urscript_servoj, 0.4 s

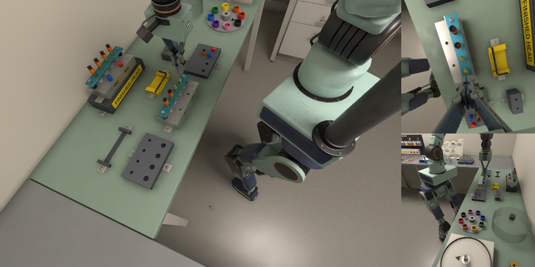R joints -88 32 -66 120 38 52 66, 363 223 977, 0 0 -100, 91 42 0, 0. Torso joints 376. Camera -26 465 1430, 35 -27 -90, -68 -73 -5
servoj([-1.5316, 0.5570, -1.1519, 2.0961, 0.6571, 0.9105, 1.1444])
rq_move(255)
set_torso([0.376])

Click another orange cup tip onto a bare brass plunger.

servoj([-1.4236, 0.5374, -1.1472, 2.1116, 0.6398, 0.8967, 1.0438])
rq_move(214)
